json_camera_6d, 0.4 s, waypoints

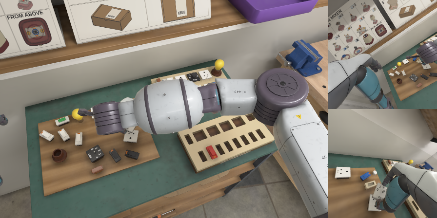R -137 53 869, -6 55 83, 40 -75 53, 30, tips 21 23 153, 22 92 155, 9 55 79. L -351 82 468, -5 56 82, 35 78 -52, 119, tips 22 14 152, 30 -130 154, 6 -130 154. Base. Camera 862, 5 -57 -82
{"right": {"position": [-0.137, 0.053, 0.869], "rotation": [-0.915, -0.362, 0.176, 0.398, -0.751, 0.526], "gripper": 0.030, "thumb": [0.021, 0.023, 0.153], "index": [0.022, 0.092, 0.155], "middle": [0.009, 0.055, 0.079]}, "left": {"position": [-0.351, 0.082, 0.468], "rotation": [0.937, -0.260, 0.235, 0.346, 0.783, -0.516], "gripper": 0.119, "thumb": [0.022, 0.014, 0.152], "index": [0.030, -0.130, 0.154], "middle": [0.006, -0.130, 0.154]}, "base": [0.000, 0.000, 0.000]}

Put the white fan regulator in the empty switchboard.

{"right": {"position": [-0.019, 0.062, 0.871], "rotation": [-0.995, -0.104, 0.001, 0.086, -0.818, 0.569], "gripper": 0.016, "thumb": [0.022, 0.038, 0.151], "index": [0.024, 0.077, 0.152], "middle": [0.009, 0.056, 0.078]}, "left": {"position": [-0.351, 0.082, 0.467], "rotation": [0.936, -0.259, 0.237, 0.347, 0.783, -0.517], "gripper": 0.119, "thumb": [0.022, 0.014, 0.152], "index": [0.030, -0.130, 0.154], "middle": [0.006, -0.130, 0.154]}, "base": [0.000, 0.000, 0.000]}
